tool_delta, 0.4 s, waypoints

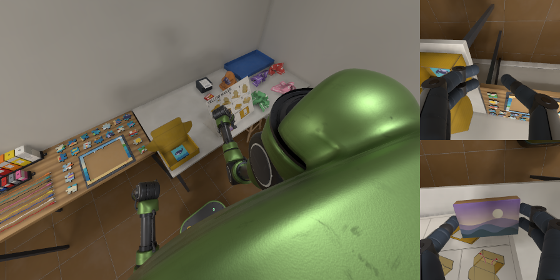R 117 839 577, 0 100 1, -78 1 -62, 85, tips 0 -54 145, 12 48 147, -12 48 146. L -325 806 174, -7 90 43, -88 15 -45, 32, tips 0 25 145, 12 -24 147, -12 -24 146. Base. Camera 949, 0 86 50, 100 0 0

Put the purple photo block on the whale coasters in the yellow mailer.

R466655475499500502486t500513501i500490500m500489500 L500500500500500500501t500500500i500500500m500500500 B500500500
